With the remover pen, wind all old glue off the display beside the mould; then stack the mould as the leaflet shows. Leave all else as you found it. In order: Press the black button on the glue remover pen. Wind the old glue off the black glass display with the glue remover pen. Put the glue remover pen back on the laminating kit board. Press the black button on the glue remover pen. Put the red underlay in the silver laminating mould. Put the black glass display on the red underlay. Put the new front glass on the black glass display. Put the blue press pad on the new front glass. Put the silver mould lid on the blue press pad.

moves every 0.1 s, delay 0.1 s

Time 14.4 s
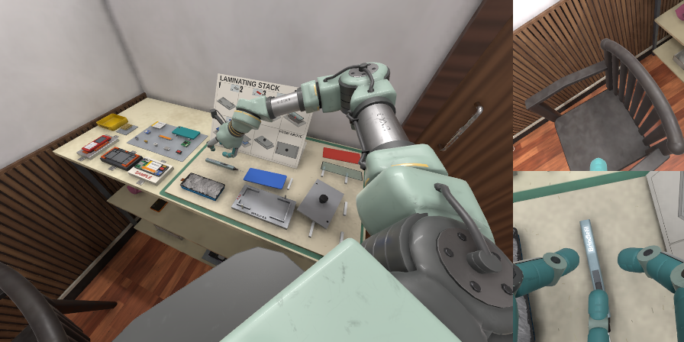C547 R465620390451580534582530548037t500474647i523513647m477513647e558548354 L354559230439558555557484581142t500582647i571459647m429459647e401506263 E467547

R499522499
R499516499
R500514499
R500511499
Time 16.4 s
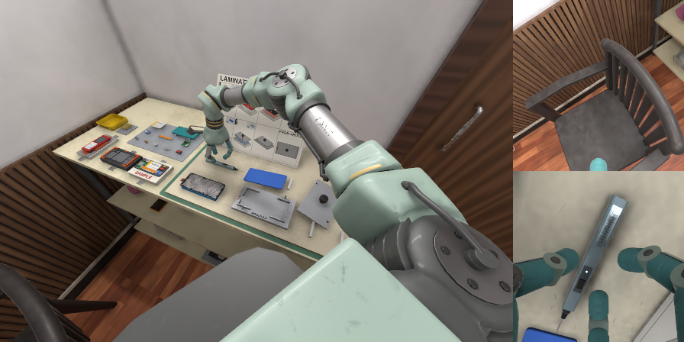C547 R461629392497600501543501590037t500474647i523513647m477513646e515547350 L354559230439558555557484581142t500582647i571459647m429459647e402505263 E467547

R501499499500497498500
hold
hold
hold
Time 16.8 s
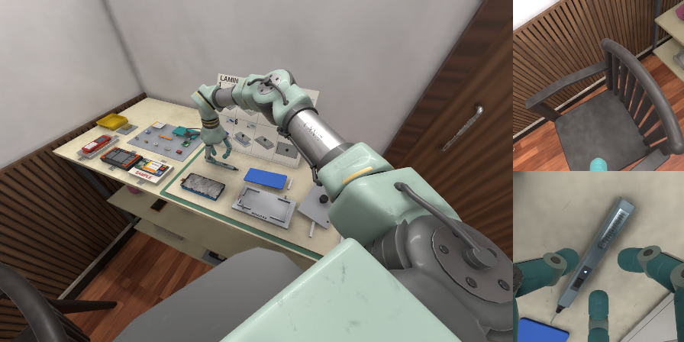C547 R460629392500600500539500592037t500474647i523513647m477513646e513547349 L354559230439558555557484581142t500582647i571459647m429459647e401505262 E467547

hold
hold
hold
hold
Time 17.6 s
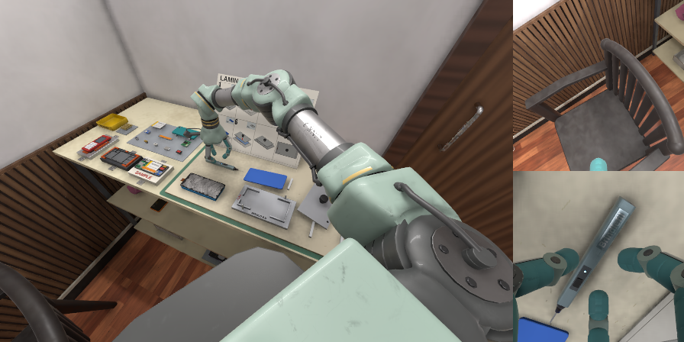C547 R460629392500600500539500592037t500474647i523513647m477513646e513547349 L354559230439558555557484581142t500582647i571459647m429459647e401505262 E467547

hold
hold
hold
hold
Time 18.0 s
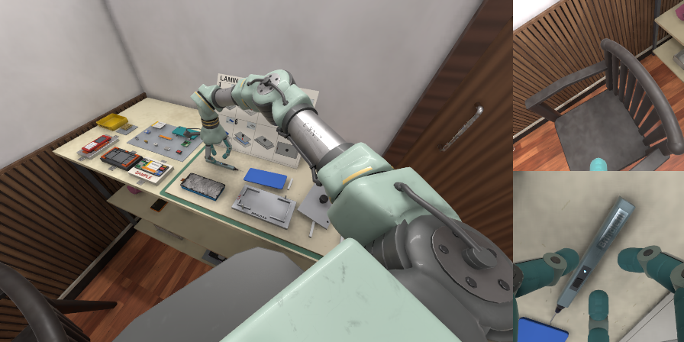C547 R460629392500600500539500592037t500474647i523513647m477513646e513547349 L354559230439558555557484581142t500582647i571459647m429459647e402505262 E467547

hold
hold
hold
R502506498
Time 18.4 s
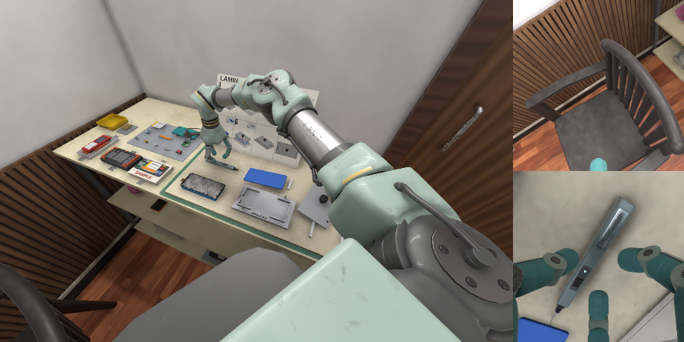C547 R460629392500600500539500592037t500474647i523513647m477513646e513547349 L354559230439558555557484581142t500582647i571459647m429459647e402505262 E467547

R502513498
R503520498
R502520499499500500500
R502514498
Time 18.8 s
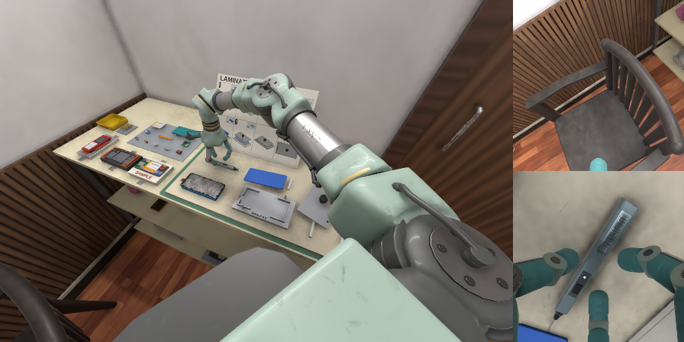C547 R461633392500600500539500592037t500474647i523513647m477513646e512551349 L354559230439558555557484581142t500582647i571459647m429459647e401505263 E467547

hold
R502501498
Rt500504500i496498500m503498500
Rt500505500m504498500
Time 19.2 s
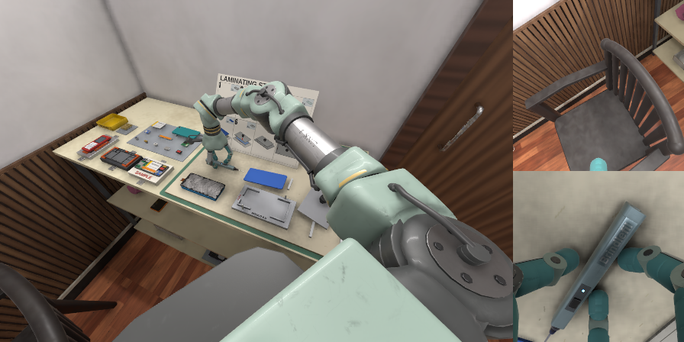C547 R461636392500600499539501592037t500474647i523513647m477513646e512553349 L354559230439558555557484581142t500582647i571459647m429459647e402505262 E467547

Rt500505500i495497500m504498500
Rt500505500i495497500m504498500
Rt500505500i495497500m504498500
Rt500505500i495497500m504497500
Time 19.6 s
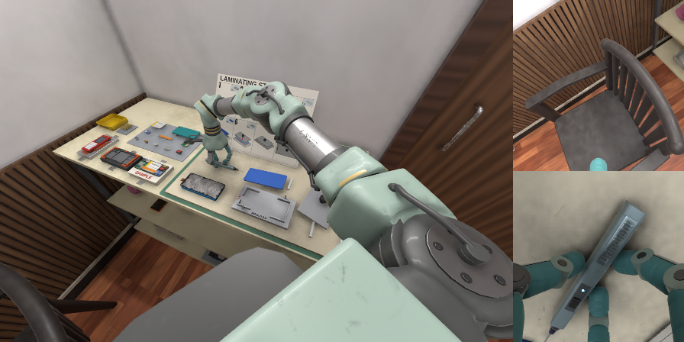C547 R461637392500600499539501592025t500480647i517510647m482511647e512553349 L354559230439558555557484581142t500582647i571459647m429459647e402505262 E467547

Rt500500499i499499500m504497500
Rt500499499m504497500
Rm505497499
Rm505497499
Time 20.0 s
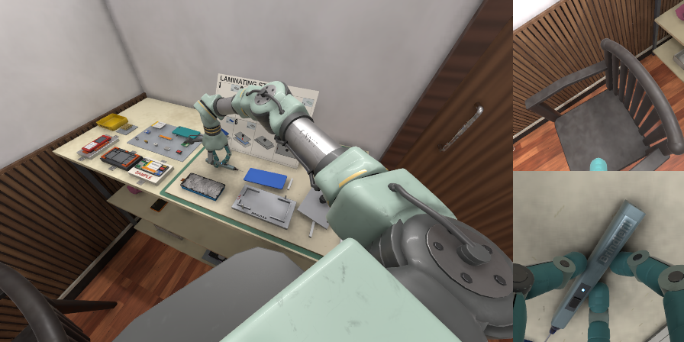C547 R461636392500600499539501592022t500480647i516510647m485509647e512553349 L354559230439558555557484581142t500582647i571459647m429459647e402505263 E467547

Rt500503499i495497498m503498498
Rt500509496i489493494m507495495
Rt500514494i484491491m512491492
Rt500514493i487491492m512491492
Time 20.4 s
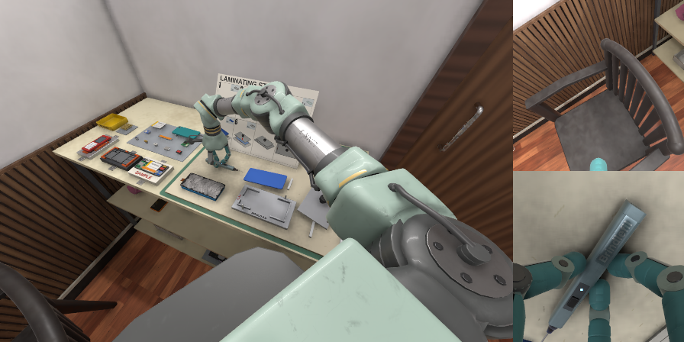C547 R461637392500600499539501592014t500481646i511508645m490508645e512553349 L354559230439558555557484581142t500582647i571459647m429459647e402505262 E467547

Rt500514494i494492496m508491495
Ri497492497m506491495
Rt500513495i492492495m509492494
Rt500513494i492492494
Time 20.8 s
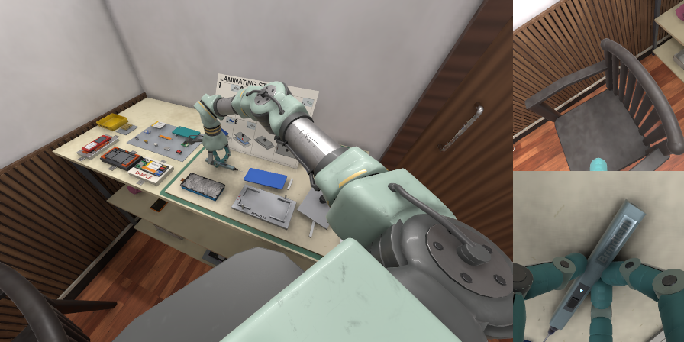C547 R461637392500600499539501592010t500481646i507507643m493507644e512553349 L354559230439558555557484581142t500582647i571459647m429459647e402505262 E467547

hold
hold
hold
hold
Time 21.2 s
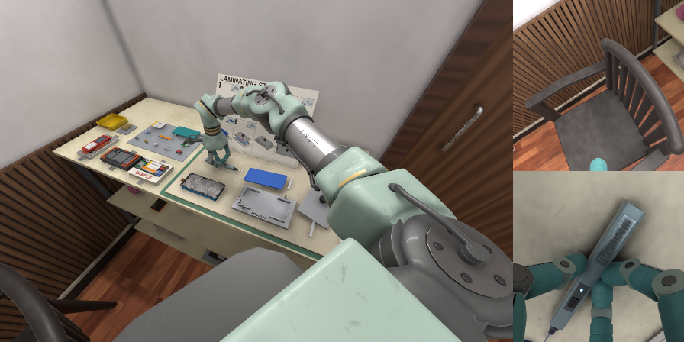C547 R461637392500600499539501592009t500481646i507507643m494507644e512553349 L354559230439558555557484581142t500582647i571459647m429459647e402505262 E467547

R502497498
hold
hold
hold
